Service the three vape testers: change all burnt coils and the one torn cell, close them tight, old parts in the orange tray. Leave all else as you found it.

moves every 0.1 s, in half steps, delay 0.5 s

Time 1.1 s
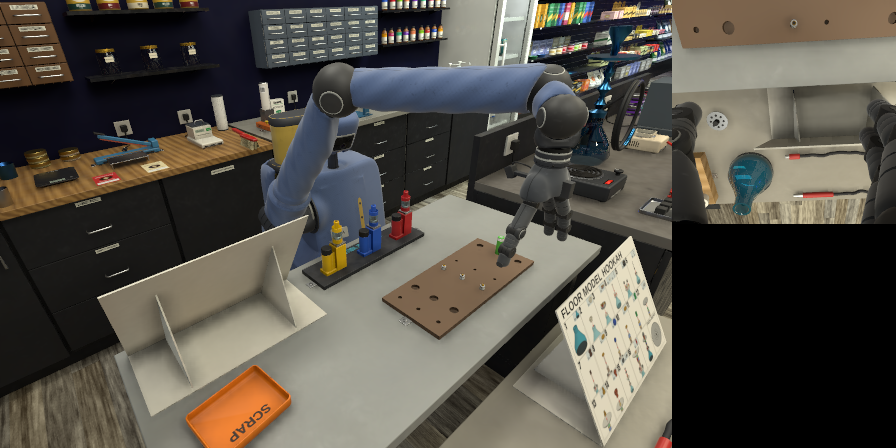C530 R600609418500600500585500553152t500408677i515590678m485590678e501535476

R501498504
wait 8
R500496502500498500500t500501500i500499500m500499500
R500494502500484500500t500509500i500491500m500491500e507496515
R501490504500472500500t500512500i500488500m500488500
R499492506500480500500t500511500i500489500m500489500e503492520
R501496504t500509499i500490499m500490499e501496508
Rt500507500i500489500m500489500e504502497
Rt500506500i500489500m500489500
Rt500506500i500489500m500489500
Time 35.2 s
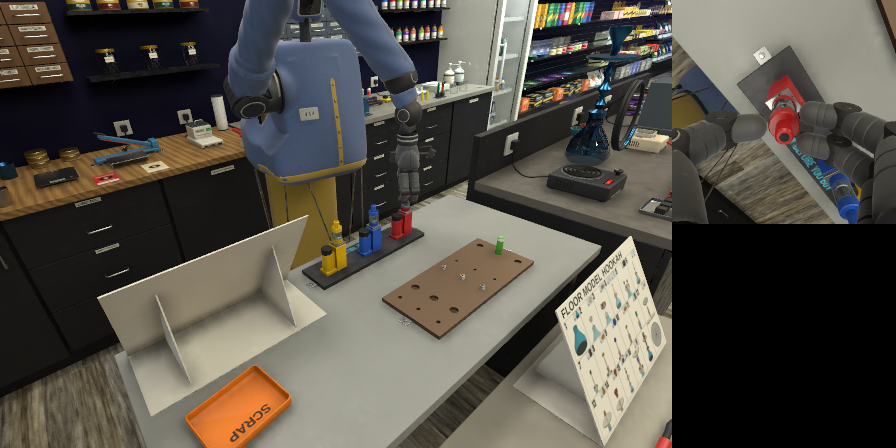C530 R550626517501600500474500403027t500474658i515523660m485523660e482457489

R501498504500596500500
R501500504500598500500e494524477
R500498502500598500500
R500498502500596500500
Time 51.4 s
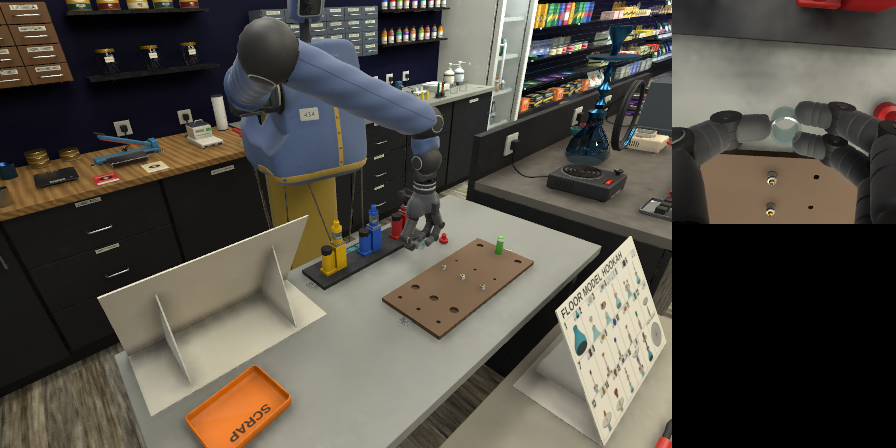C530 R557653485499600501578500563018t500478658i515518660m485519660e469514449

Rt500498500i500503500m500502500
Rt500496500i500504500m500504500
Rt500495500i500505500m500505500
Rt500494500i500508500m500508500
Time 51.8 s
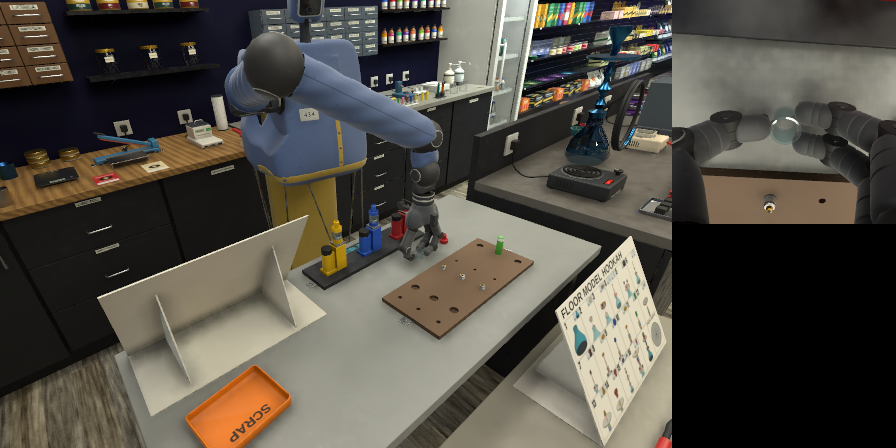C530 R557658485500600500578500563018t500478659i515518660m485519660e470518449

hold
hold
hold
hold
hold
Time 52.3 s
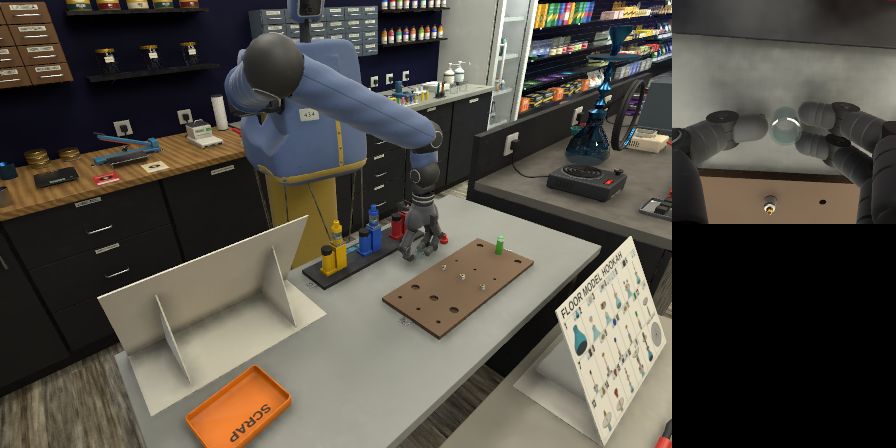C530 R557658485500600500578500563027t500473659i515523660m485523660e470518449

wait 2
R500484502
R500468502t500507500i500495500m500496500
R502448502t500508500m500495500
R503432506i500495500m500495500e487456508
R500420512i500495500m500495500e484444511
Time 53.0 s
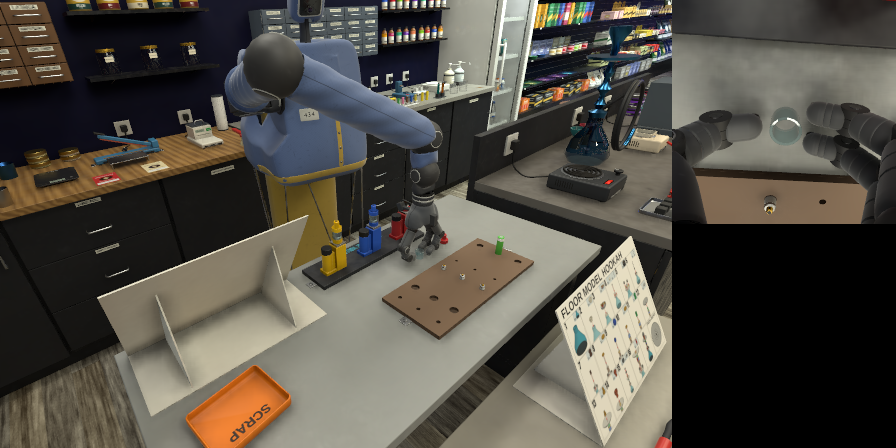C530 R557658485500600500578500563036t500470659i515528660m485528660e470518449

R498416525
R493424552t500499499i500498499m500498499
R489436575t500501500i500499500m500499500
R487440588t500502499i500497499m500497499e509460519
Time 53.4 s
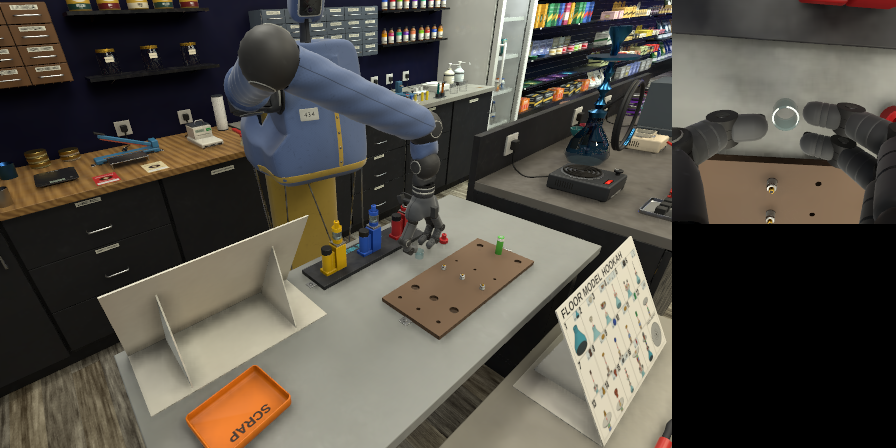C530 R557648485500600500578500563025t500477659i515524660m485524660e467511450

R488444592t500501500i500500501m500499500e514460522
R488450583i500501500e514468520
R490464569i500501500e513480514
R494488546
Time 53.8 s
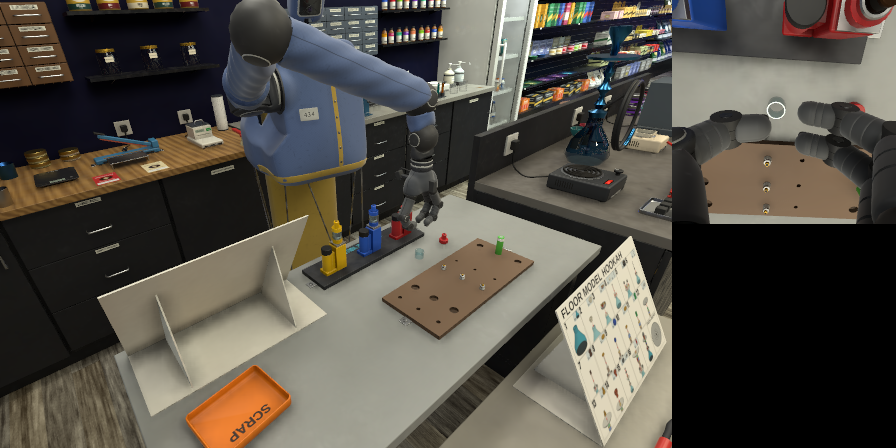C530 R555631497501600500578500563021t500477658i515521660m485521660e466500453

R497510529
hold
R501502506
hold
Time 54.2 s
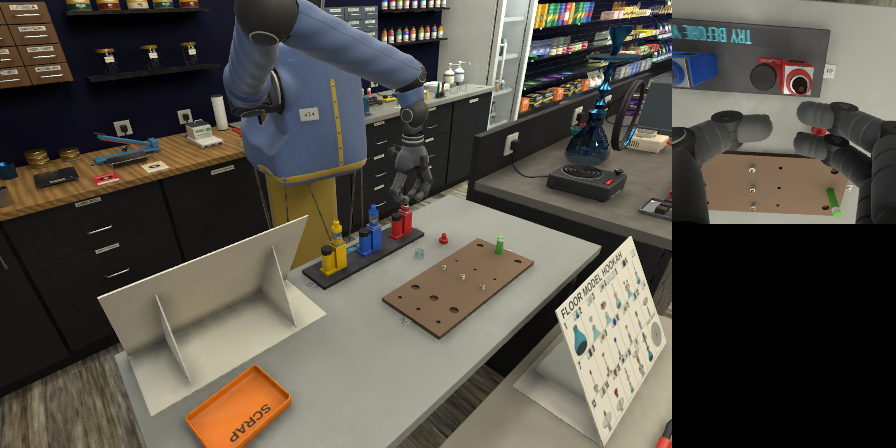C530 R552622513500600499578500563019t500478658i515520660m485520660e469492458

hold
R503516504
R504534501
R502532502
